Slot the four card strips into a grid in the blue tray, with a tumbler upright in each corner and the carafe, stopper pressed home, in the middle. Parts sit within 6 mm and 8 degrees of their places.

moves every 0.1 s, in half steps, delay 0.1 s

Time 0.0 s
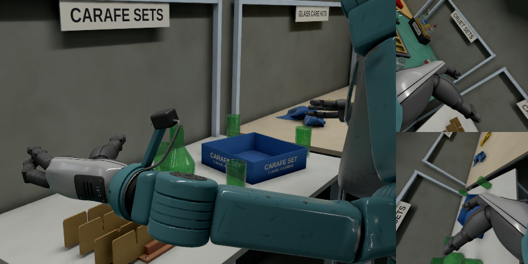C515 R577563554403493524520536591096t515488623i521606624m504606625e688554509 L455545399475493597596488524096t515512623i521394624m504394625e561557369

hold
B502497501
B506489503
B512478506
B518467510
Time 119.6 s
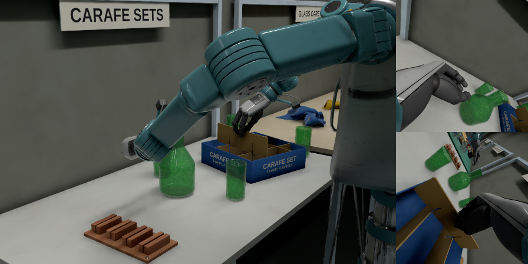C515 R535595604469592524421489440000t516540623i522551625m505553625e614504634 L469583523536533587592475471013t515467625i521439626m504440625e514520431

hold
hold
hold
R500502500
R500506500
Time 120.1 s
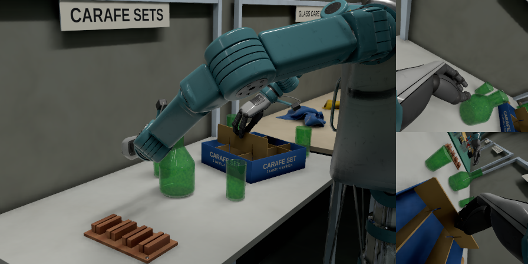C515 R535596604469592524421489440000t516540623i522551625m505553625e614505635 L469583523536533587592475471013t515467625i521439626m504440625e514520431

R500510500
R500512500
R502514500
R500512500
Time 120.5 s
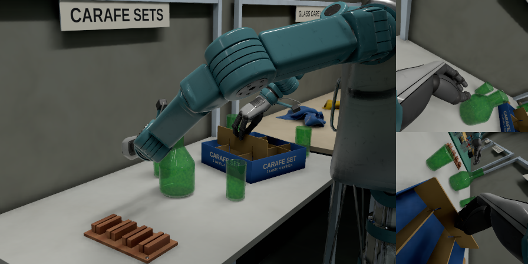C515 R534597604469592524421489440000t516540623i522551625m505553625e614507635 L469583523536533587592475471013t515467625i521439626m504440625e514520431

R502514500
R502516500
R500514500
R500514500
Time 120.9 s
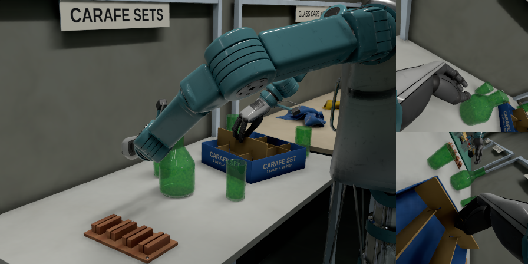C515 R535599604469592524421489440000t516540623i522551625m505553625e614509635 L469583523536533587592475471013t515467625i521439626m504440625e514520431

R498514500
R500514500
R500512500
R502514500
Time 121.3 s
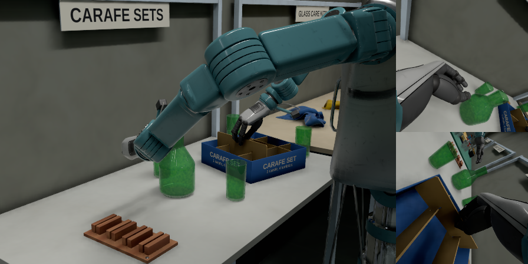C515 R534602604469592524421489440000t516540623i522551625m505553625e614511635 L469583523536533587592475471013t515467625i521439626m504440625e514520431

R502516500
R502520500
R504524499
R504526499
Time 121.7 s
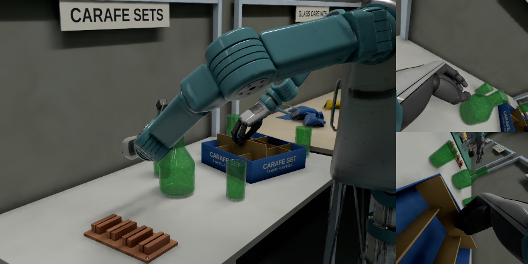C515 R534602604468592524421488440000t516540623i522551625m505553625e614512635 L469583522536533587592475471013t515467625i521439626m504440625e514520431

R504528499t503525488
R504532499
R504534501
R504536501
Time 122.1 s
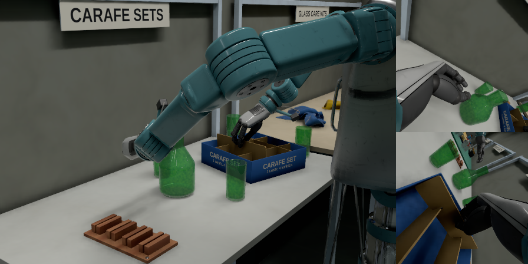C515 R534604604468591525421488440000t514540623i522551625m505553625e614514635 L469583522536533587592475471013t515467625i521439626m504440625e514520431

R499502502500500500500
hold
hold
hold
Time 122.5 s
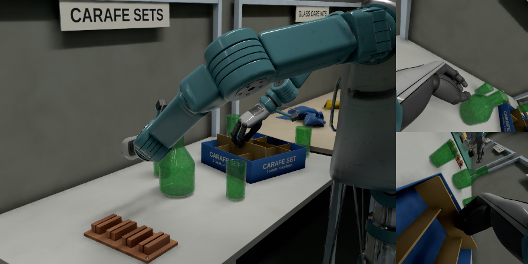C515 R534603604468591525421488440000t515540623i522551625m505553625e614514635 L469583523536533587592475471013t515467625i521439626m504440625e514520431

R498504500
hold
hold
R498500500500500498500
R499498502499498496500
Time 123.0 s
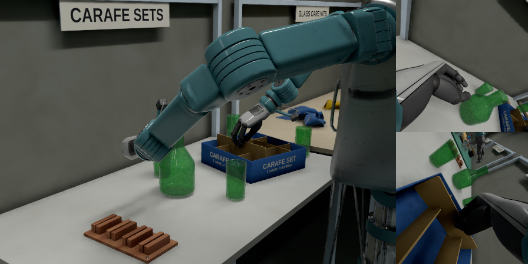C515 R534603604468591525421488441000t515540623i522551625m505553625e614514635 L469583522536533587592475471013t515467625i521439626m504440625e514520431

R499496502
hold
hold
hold
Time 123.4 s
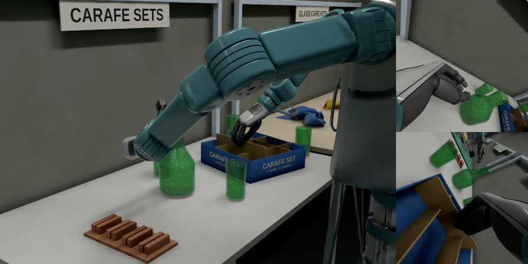C515 R534603604469592524421489440000t515540623i522551625m505553625e613512634 L469583523536533587592475471013t515467625i521439626m504440625e514520431

L500478500497500503500t500504500i500497500m500496500
L500454500495500505500t500509500i500491500m500491500
L503440503494500508500t500514500i500486500m500486500
L506440509492500508500t500517500i500483500m500485500
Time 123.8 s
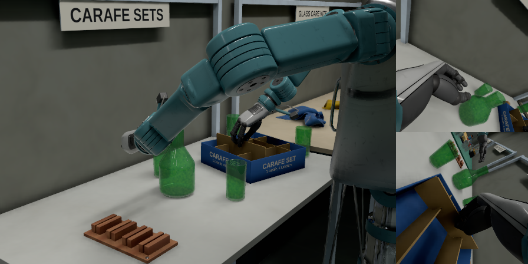C515 R534603604469592524421489440000t515540623i522551625m505553625e613512634 L469578523535535587593476472019t515470625i521436626m504436625e515518429

L507440511490500509500t500519500i500482500m500484501
L512450516490500509500t500516500i500485500m500484500
L518466524492500510500
L522480532494502508500
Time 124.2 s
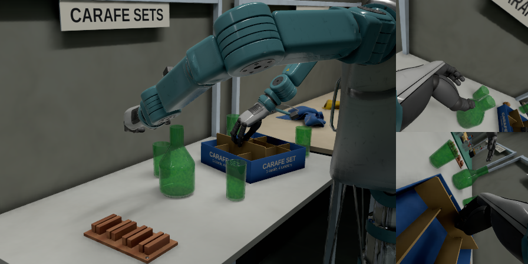C515 R534603604469592524421489440000t515540623i522551625m505553625e613512634 L471567525533543584594480474059t515490625i521415626m504417626e517509427

Rt502525488i497482491 L523486534494502508500
L523484535494500508500
L534492547492500510500e485486522
Re500498500 L552504569489502513500e481516530
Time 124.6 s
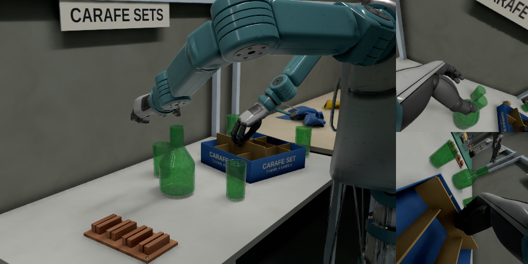C515 R534603604469592524421489440000t515540623i521552625m505553625e613512634 L475563532530549582595484474070t515495625i521411626m504411625e515504429

L564516585485502514500e474536544
L567518588485504514500e467536560
L568516590485510516500e464522579
L566516591485514516500e465508591
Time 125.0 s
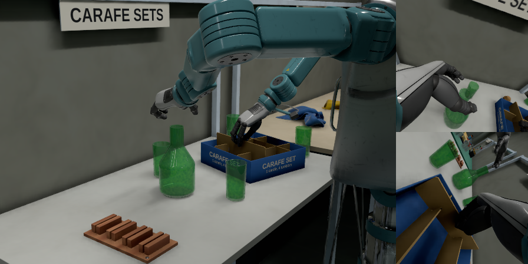C515 R534603604469592524421489440000t515540623i521552625m505553625e613512634 L487565548526560576596491474070t515495625i521411626m504411625e509509439

L566514591486518518500e470498602
L566514591484522520500e476490611
L563514589482526521500e485484613
L558516586482528519500e493476615
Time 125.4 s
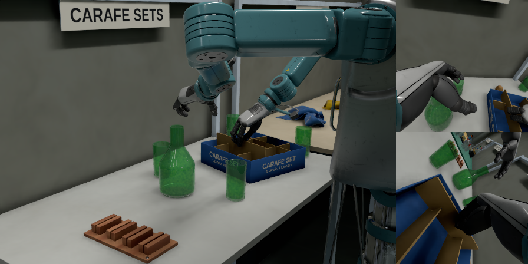C515 R534603604469592524421489440000t515540623i521552625m505553625e613512634 L503570570527573563591501459070t515495625i521411626m504411625e501508466

Rt501525488 L555516579483528516500e504474608
L550524570483530516500e510480598
L544530561484530518500e517482593
L538544552482530519500e522488587
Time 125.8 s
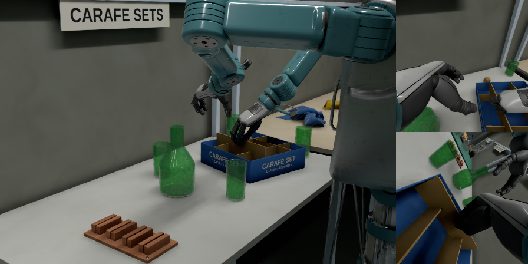C515 R533602604469592524421489440000t514540623i521552625m505553625e613512634 L513573584529582549582506442070t515495625i521411626m504411625e502504483

L528546547484530518500e526488580
L525562533484530518500
L516570523484530518500
L510576516483528516500e520534547
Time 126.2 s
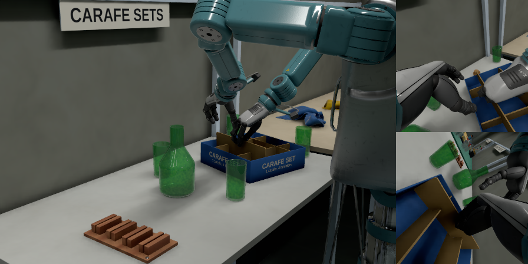C515 R534603604469592524421489440000t514540623i521552625m505553625e613512634 L520587594525592529563507423070t515495625i521411626m504411625e508504504

L504568509487524514500e514542532
L503552503490518511500e508538517
L500532500496510507500
L500514500499504502500
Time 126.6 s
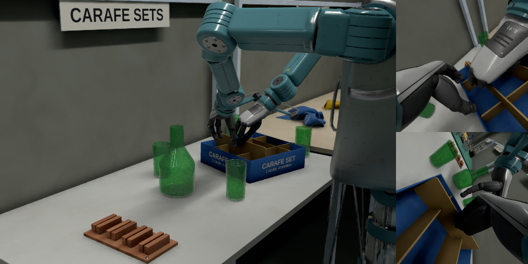C515 R534603604469592524421489440000t514540623i521552625m505553625e613512634 L521600595521596517550505413070t515495625i521411626m504411625e511512509

hold
hold
hold
L500510500
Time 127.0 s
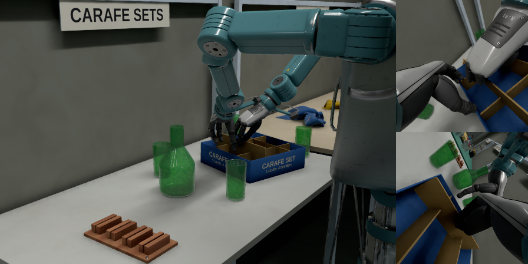C515 R534603604469592524421489440000t514540623i521552625m505553625e613512634 L521601595520597516549505413070t515495625i521411626m504411625e511512509

L500520500e499526496
L500520500e499526496
L498516500e499524494
L500514500
